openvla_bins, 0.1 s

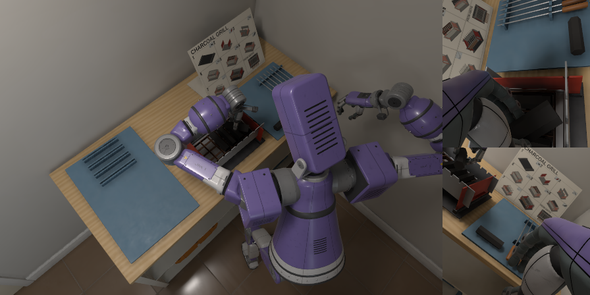R 505 -134 1168, -1 46 89, -75 -59 29, 28, tips 15 25 124, 23 69 125, 6 68 125, -10 40 66. L 63 -99 1231, -8 74 67, -18 65 -74, 26, tips 15 -26 124, 23 -67 126, 7 -67 125, -10 -42 58. Base. Camera 1222, 1 -46 -89

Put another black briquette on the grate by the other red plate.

128 128 128 128 128 128 74 128 128 128 128 128 128 128 128 128 128 128 128 117 135 124 129 135 141 31 128 128 128 128 128 128 128 128 128 128 128 128 128 128 128
